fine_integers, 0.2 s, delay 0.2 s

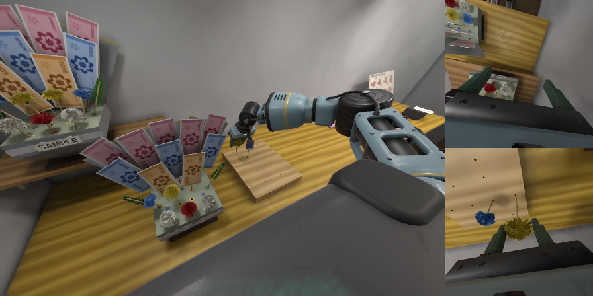R 569 -350 183, 34 0 -94, -2 100 0, 53. L 500 359 572, 0 1 -100, 1 100 1, 110. Base. Head -26 41. Camera 87 -36 650, 68 -33 -66, -43 -90 0
56878,-34985,18283,-222,27901,1,5325,50000,35876,57172,-118,-31409,-84,11000,0,0,0,-4491,7201

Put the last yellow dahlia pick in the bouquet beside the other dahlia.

53737,-34985,21711,-351,27745,649,4740,50033,35859,57086,-117,-31395,-91,11000,2,-6,-4,-4480,7200
